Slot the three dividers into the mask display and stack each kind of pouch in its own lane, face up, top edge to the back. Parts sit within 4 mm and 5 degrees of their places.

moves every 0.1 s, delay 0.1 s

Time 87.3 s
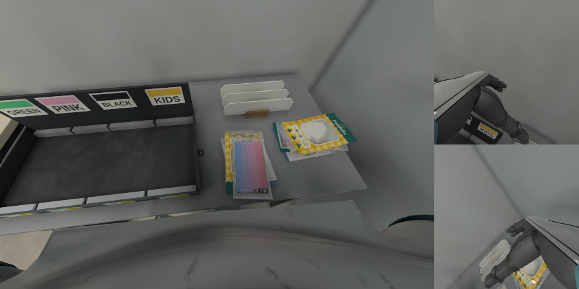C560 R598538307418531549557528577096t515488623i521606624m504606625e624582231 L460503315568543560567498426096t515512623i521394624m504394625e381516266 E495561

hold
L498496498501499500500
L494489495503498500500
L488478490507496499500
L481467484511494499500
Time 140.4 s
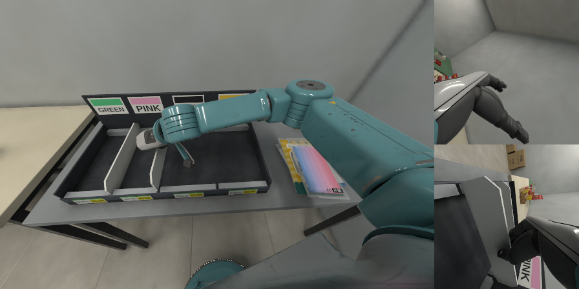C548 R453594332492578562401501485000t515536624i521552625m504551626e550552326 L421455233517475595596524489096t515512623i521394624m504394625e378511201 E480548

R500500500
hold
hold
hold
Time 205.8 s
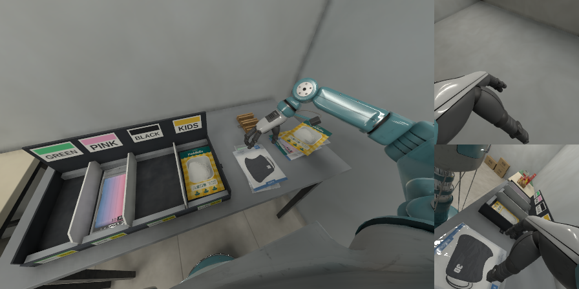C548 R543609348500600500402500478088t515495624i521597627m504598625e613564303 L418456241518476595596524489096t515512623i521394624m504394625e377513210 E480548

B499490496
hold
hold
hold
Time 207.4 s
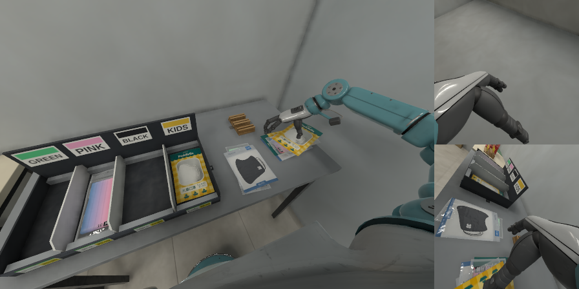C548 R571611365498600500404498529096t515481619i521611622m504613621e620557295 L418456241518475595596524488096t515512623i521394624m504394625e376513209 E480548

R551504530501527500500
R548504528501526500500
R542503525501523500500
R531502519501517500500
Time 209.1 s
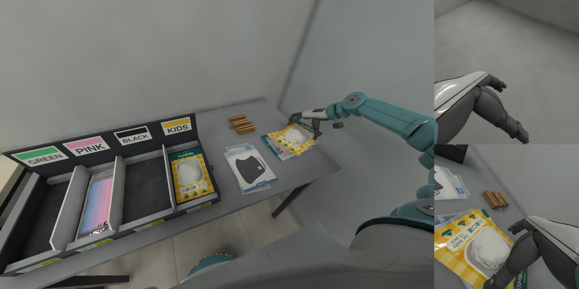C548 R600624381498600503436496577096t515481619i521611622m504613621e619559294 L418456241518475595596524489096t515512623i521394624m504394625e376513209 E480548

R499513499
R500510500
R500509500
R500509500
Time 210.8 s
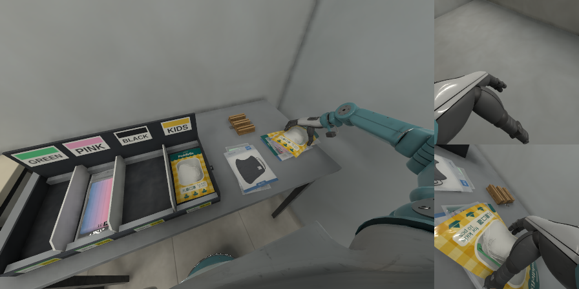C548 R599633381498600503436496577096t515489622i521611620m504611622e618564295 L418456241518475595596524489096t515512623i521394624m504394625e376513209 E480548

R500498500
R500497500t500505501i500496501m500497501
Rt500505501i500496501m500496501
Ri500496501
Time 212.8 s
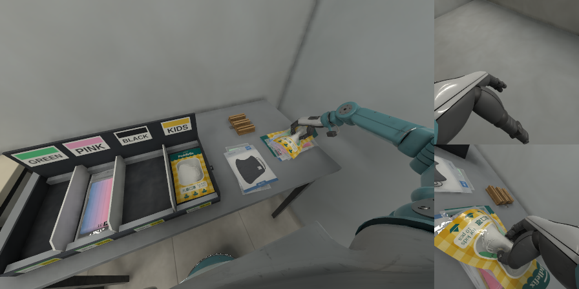C548 R599631381498600504436496577019t516534622i521567624m504568624e618563295 L418456241518475595596524489096t515512623i521394624m504394625e376513209 E480548

R500501500t500508498i500494499m500495499
Rt500508498i500494499m500495499
Rm500495499
Rt501506498i500495499
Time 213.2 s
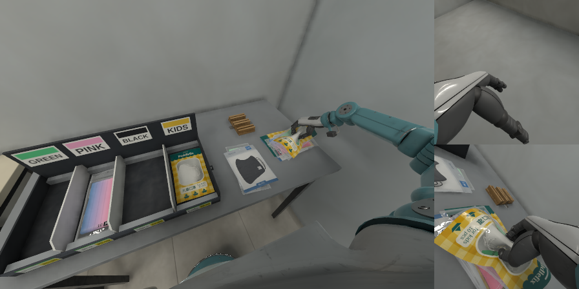C548 R600631381498600504436496577008t516539621i521562623m505562624e618563295 L418456241518475595596524489096t515512623i521394624m504394625e376513209 E480548

Rt501506498i500495499m500496499
hold
Rt500506499i500496499m500497500
R500500500i500496499m500497500
R500497500t500507498i500495499m500496499
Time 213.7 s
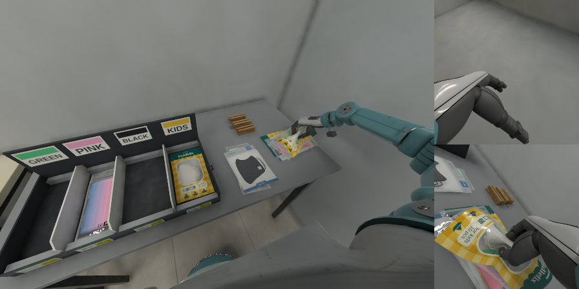C548 R599631381498600504436496577005t516541621i521560623m505560624e618563295 L418456241518475595596524489096t515512623i521394624m504394625e376513209 E480548

R500493500m500496499
R500485500499500500500t500505498i500496499
R500475501t500503500m500498500
R500465501498501499500t500502500i500498500
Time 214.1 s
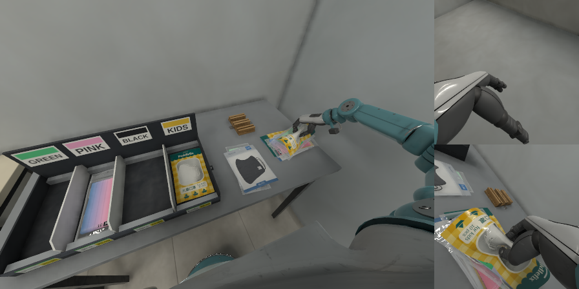C548 R599625381498600503436496577004t516541622i521559624m504559624e619560294 L418456241518475595596524489096t515512623i521394624m504394625e376513209 E480548

R500461500497501498500t500501500i500499500
R500467500t500501500
R500477501499500500500t500499500i500500501m500499500
R500488501499500500500t500498501i500501501
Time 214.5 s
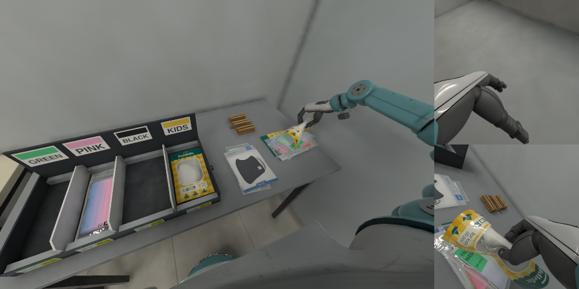C548 R600612381500600500437500577006t515538623i521560624m504559624e621555293 L418456241518475595596524489096t515512623i521394624m504394625e376513209 E480548

hold
Rt500499501m500499500
hold
hold
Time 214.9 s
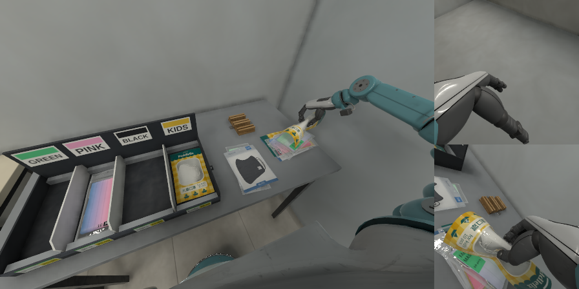C548 R600610381500600500436500577012t515533625i521561625m504559625e621555294 L418456241518475595596524489096t515512623i521394624m504394625e376513209 E480548

hold
hold
hold
hold
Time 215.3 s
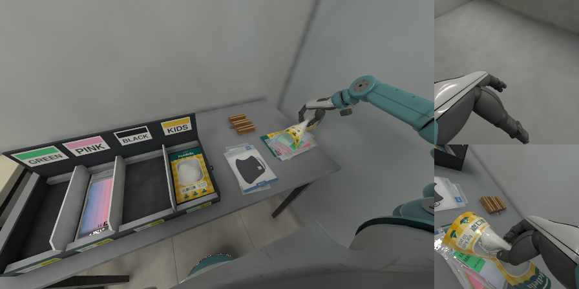C548 R599610381500600500436500577012t515533625i521561625m504559625e621555294 L418456241518475595596524489096t515512623i521394624m504394625e376513209 E480548

hold
hold
R492498497500498500500
R483497493500495500500
R469495489500491500500
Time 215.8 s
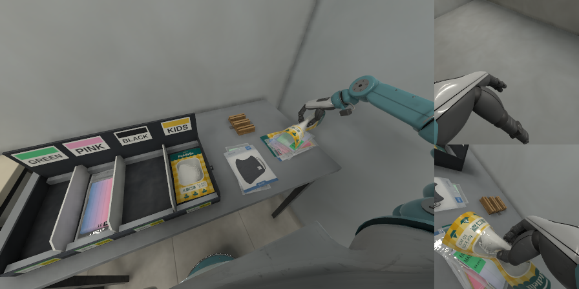C548 R597610380500600500435500576012t515533625i521561625m504559625e621554293 L418456241518475595596524489096t515512623i521394624m504394625e376513209 E480548

R457493485500488500500
R448492481500486500500
R445492479500485500500
R443492479500484501500e495504507
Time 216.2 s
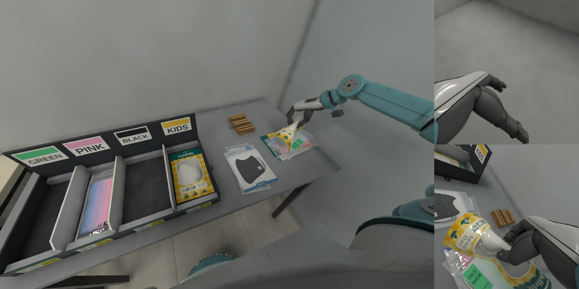C548 R581607374500600500424500565012t515533625i521561625m504559625e622554293 L418456241517475595596524489096t515512623i521394624m504394625e376513209 E480548

R443492479499484501500e492506511
R443492479499484500500
R443492479500484500500
R443493479500484501500
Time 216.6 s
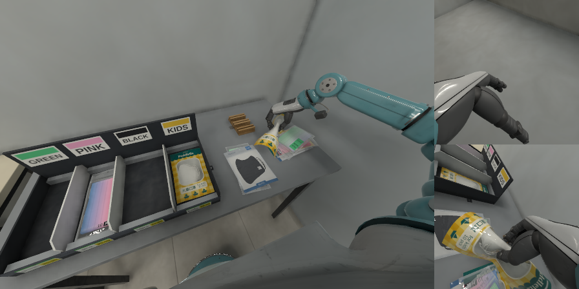C548 R557604365501600499411501545012t515533625i521561625m504559625e618556297 L418456241518475595596524489096t515512623i521394624m504394625e376513209 E480548

R443493479500485501500
R442494479500485500500
R442495479500484500500
R443496479499484501500
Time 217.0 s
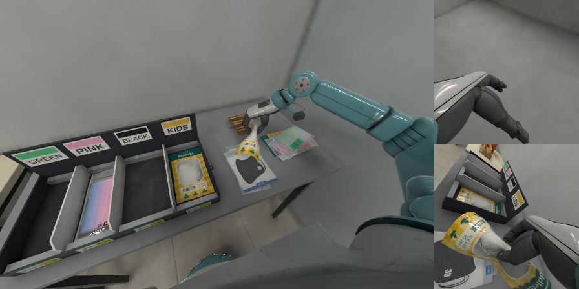C548 R528601354501600500402501520012t515533625i521562625m504559625e605565309 L418456241517475595596524489096t515512623i521394624m504394625e376513209 E480548

R443497479499484501500e462510525
R443498479500484501500
R443498479500484500500
R442499479500484500500
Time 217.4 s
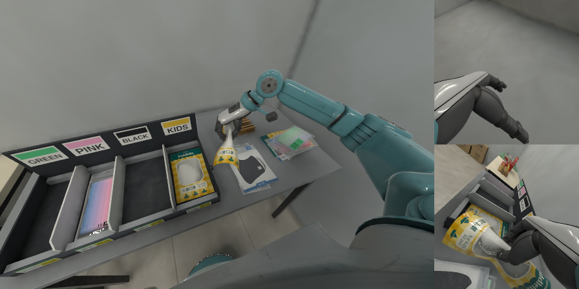C548 R507600346500600500400500499012t515533625i521562625m504559625e592568316 L418456241517475595596524489096t515512623i521394624m504394625e376513209 E480548

R443500479500485501500
R446502480500485501500
R450505482500486501500
R461514486500490500500
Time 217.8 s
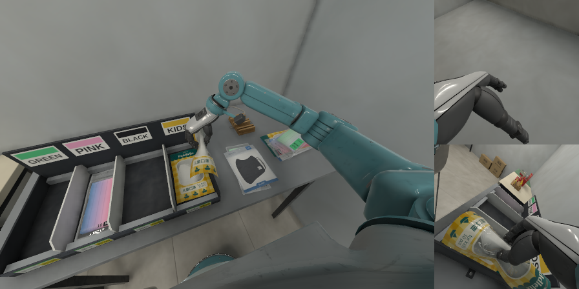C548 R480600335500600499404500473012t515533625i521562625m504559625e564572324 L418456241517475595596524489096t515512623i521394624m504394625e376513209 E480548

R474525490501493500500
R488533495
R496538498500499501500
R500536500
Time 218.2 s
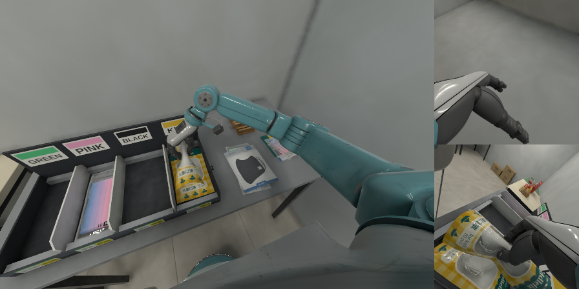C548 R470612332500600500406500465012t515533625i521562625m504559625e558578321 L418456241518475595596524489096t515512623i521394624m504394625e376513209 E480548

R500531500e502510494
R500525500
R501520501
R500514500
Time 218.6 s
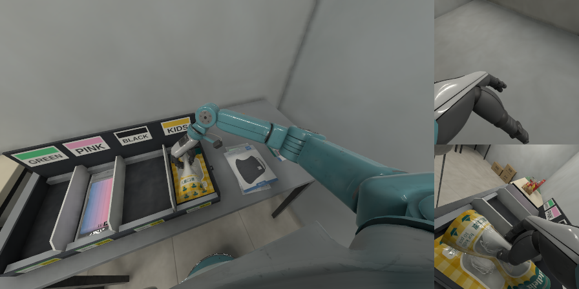C548 R470625332500600500407500464012t515533625i521562625m504559625e558582319 L418456241518475595596524489096t515512623i521394624m504394625e376513209 E480548

R500508500
hold
R500501500
hold
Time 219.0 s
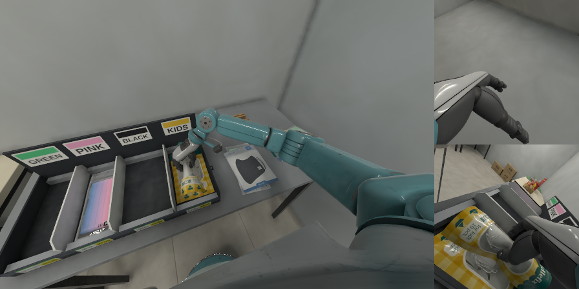C548 R470628332500600500406500465012t515534625i521562625m504559625e558583319 L418456241518475595596524489096t515512623i521394624m504394625e376513209 E480548

hold
hold
Rt500498501i500503501m500502501
Rt500483502i500516502m499517503
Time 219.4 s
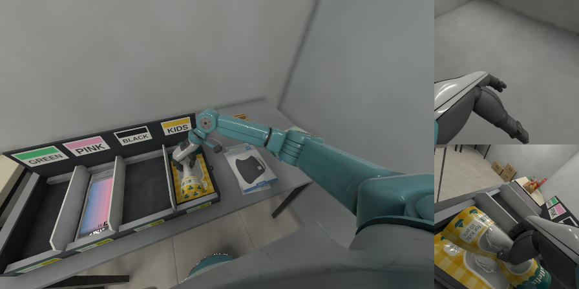C548 R470628332500600500406500465012t515534625i521562625m504559625e558583319 L418456241518475595596524489096t515512623i521394624m504394625e376513209 E480548

Rt500468501i500530501m500527502
Rt500467498i500530499m500529499
Rt500473497i500521498m500522498
Rt500487497i500509498m500515497
